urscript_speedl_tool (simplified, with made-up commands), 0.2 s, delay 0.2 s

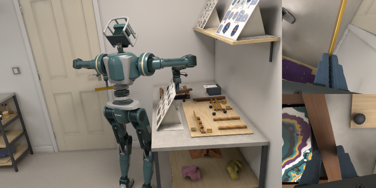R 265 667 1931, 0 100 0, 14 0 -99, 29. L -431 657 2256, 0 100 0, -14 0 99, 4. Base. Camera 770, -3 33 94, 99 11 0

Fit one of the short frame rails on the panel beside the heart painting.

right: speedl(in_tool([-0.021, -0.013, 0.053, -0.01, 0.01, 0.14]), a=5)
right: rq_move(210)
left: speedl(in_tool([0.000, 0.000, 0.000, 0.00, 0.00, 0.00]), a=5)
left: rq_move(254)
set_base([0.000, 0.000, 0.00])
